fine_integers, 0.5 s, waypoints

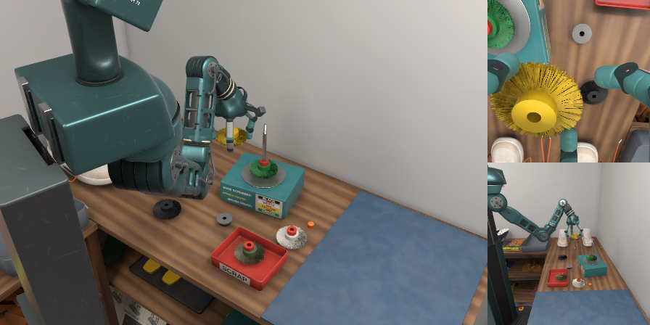R 456 281 1073, 1 1 -100, -99 13 -1, 80, tips 0 -56 153, 30 17 151, -48 27 153. Base. Camera -193 -639 1839, 48 64 -60, 80 -60 0
45601,28127,107286,-20672,23463,-89,7992,0,-5579,15261,2950,1703,15081,-4756,2746,15252,0,0,0

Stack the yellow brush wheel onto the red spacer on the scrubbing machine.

55968,28719,108852,-19523,24608,-45,6515,0,-4127,15135,2958,1714,15003,-3056,1546,15053,11,0,3
